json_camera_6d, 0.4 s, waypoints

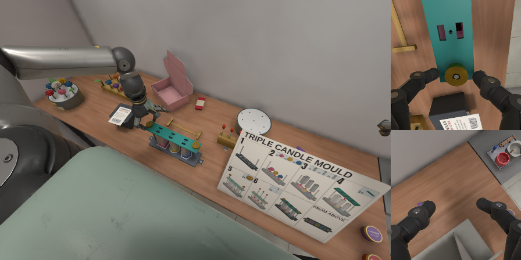R 594 33 459, 53 23 82, 52 67 -52, 52, tips 0 -36 145, 23 103 129, 0 34 146, -23 103 129. L -215 -32 734, 1 55 83, -62 65 -43, 42, tips 0 31 145, 23 -102 129, 0 -29 147, -23 -101 131. Base. Head 29 56. Camera 1534, 0 -55 -83
{"right": {"position": [0.594, 0.033, 0.459], "rotation": [0.671, -0.703, -0.234, 0.523, 0.673, -0.523], "gripper": 0.052, "thumb": [0.000, -0.036, 0.145], "index": [0.023, 0.103, 0.129], "middle": [0.000, 0.034, 0.146], "ring": [-0.023, 0.103, 0.129]}, "left": {"position": [-0.215, -0.032, 0.734], "rotation": [0.781, 0.516, -0.352, -0.624, 0.653, -0.429], "gripper": 0.042, "thumb": [0.000, 0.031, 0.145], "index": [0.023, -0.102, 0.129], "middle": [0.000, -0.029, 0.147], "ring": [-0.023, -0.101, 0.131]}, "base": [0.000, 0.000, 0.000], "head": [0.501, 0.980]}

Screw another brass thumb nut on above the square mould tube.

{"right": {"position": [0.594, 0.032, 0.459], "rotation": [0.672, -0.703, -0.235, 0.523, 0.674, -0.522], "gripper": 0.053, "thumb": [0.000, -0.036, 0.145], "index": [0.023, 0.102, 0.129], "middle": [0.000, 0.034, 0.146], "ring": [-0.023, 0.102, 0.129]}, "left": {"position": [-0.215, -0.031, 0.734], "rotation": [0.957, 0.235, -0.168, -0.289, 0.796, -0.532], "gripper": 0.043, "thumb": [0.000, 0.032, 0.144], "index": [0.023, -0.102, 0.130], "middle": [0.000, -0.029, 0.147], "ring": [-0.023, -0.103, 0.128]}, "base": [0.000, 0.000, 0.000], "head": [0.500, 0.980]}
